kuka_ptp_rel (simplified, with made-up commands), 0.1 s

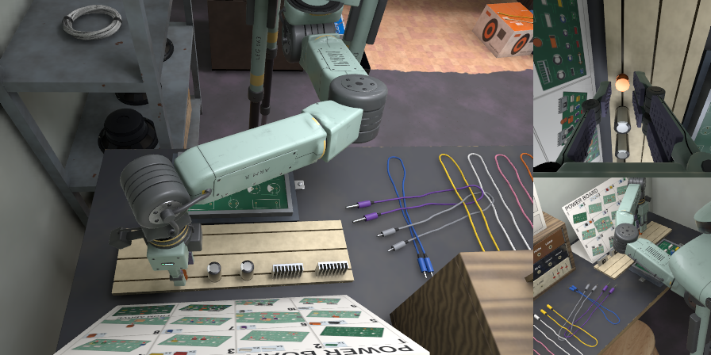R joints -23 106 89 72 75 95 26, 818 -145 59, 0 0 -100, -97 -25 0, 27. Torso joints 567. Base. Camera 1051 11 694, -59 -5 -81, -18 98 6

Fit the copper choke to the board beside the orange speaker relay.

PTP_REL {A1 -0.06, A2 -0.26, A3 0.17, A4 0.24, A5 0.18, A6 -0.29, A7 -0.10}
